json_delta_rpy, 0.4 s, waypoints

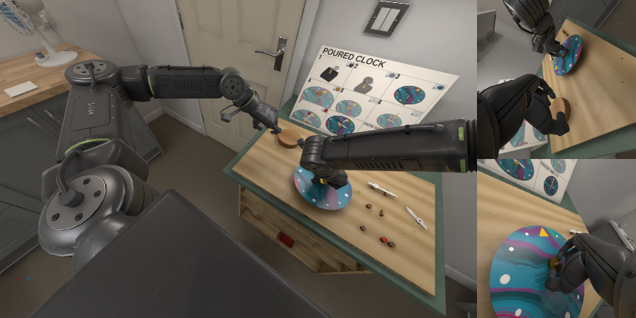R 474 -30 44, 0 -1 -100, 69 -73 0, 13, tips 15 21 91, 14 56 92, 5 38 52, -8 35 47, -18 35 43. L 493 204 121, 33 0 -95, -17 98 -6, 18, tips 14 -18 90, 14 -61 91, 5 -37 62, -8 -34 55, -18 -33 50. Base. Camera 113 46 504, 48 35 -80, 59 -81 0

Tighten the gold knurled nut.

{"right": {"position": {"x": 1.5, "y": -0.1, "z": 3.1}, "rotation": {"roll": 0.5, "pitch": 0.0, "yaw": 51.6}, "grip": 0.27, "thumb": {"thumb_x": -1.6, "thumb_y": -6.4, "thumb_z": -0.5}, "index": {"index_x": -0.2, "index_y": 5.1, "index_z": 0.0}, "middle": {"middle_x": 0.0, "middle_y": -0.5, "middle_z": 4.5}, "ring": {"ring_x": -0.2, "ring_y": -1.0, "ring_z": 3.5}, "little": {"little_x": 0.0, "little_y": -1.0, "little_z": 3.0}}, "left": {"position": {"x": 0.2, "y": -0.5, "z": 0.1}, "rotation": {"roll": 0.1, "pitch": 0.0, "yaw": 0.0}, "thumb": {"thumb_x": 0.0, "thumb_y": 0.2, "thumb_z": 0.1}, "index": {"index_x": 0.0, "index_y": -0.2, "index_z": 0.1}, "middle": {"middle_x": 0.5, "middle_y": 0.0, "middle_z": 0.0}, "ring": {"ring_x": -0.1, "ring_y": 0.6, "ring_z": 0.0}, "little": {"little_x": 0.7, "little_y": 0.0, "little_z": -0.5}}, "base": {"forward": 0.0, "left": 0.1, "turn_left": 0.0}}
